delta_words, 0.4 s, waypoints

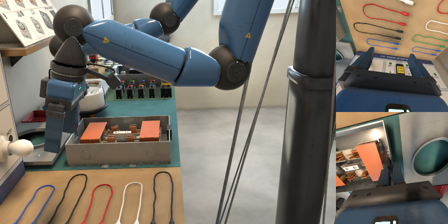R -307 367 955, 0 100 0, -100 0 0, 13. L -229 273 618, -24 97 -5, 2 -5 -100, 94. Base. Camera 475, -1 35 94, 100 3 0

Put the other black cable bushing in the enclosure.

R right 1 down 2 near 1 tipaway 0 close 3 L right 0 B500500500
